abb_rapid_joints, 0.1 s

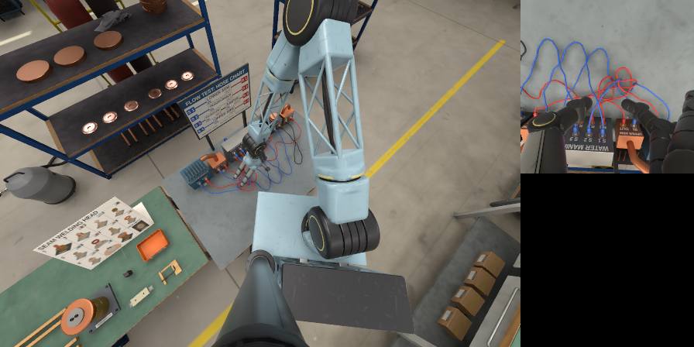R joints -16 52 24 132 80 -19 173, 408 277 250, 1 2 -100, -74 67 0, 50, tips 0 -38 176, 30 125 156, 0 35 178, -30 122 159. Torso joints 898. Base. Head 5 68. Camera -3 209 1174, 38 4 -92, 9 -100 0
MoveAbsJ [-15.7,52.0,24.2,132.5,80.2,-18.6,173.0], vmax, fine, tool0;
g_MoveTo 50.0;
Set_thumb [0.0,-38.1,175.8];
Set_index [30.3,125.2,156.5];
Set_middle [0.0,35.3,177.7];
Set_ring [-30.3,122.4,159.1];
Set_torso [898.1];
Set_base [0.0,0.0,0.0];
Set_head [5.4,67.5];

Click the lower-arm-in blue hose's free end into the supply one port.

MoveAbsJ [-15.0,52.1,24.9,132.9,80.8,-19.2,172.4], vmax, fine, tool0;
g_MoveTo 50.2;
Set_thumb [0.0,-38.8,175.7];
Set_middle [0.0,35.0,177.7];
Set_ring [-30.3,125.2,156.5];
Set_torso [899.0];
Set_base [-0.1,0.0,0.0];
Set_head [5.3,67.5];
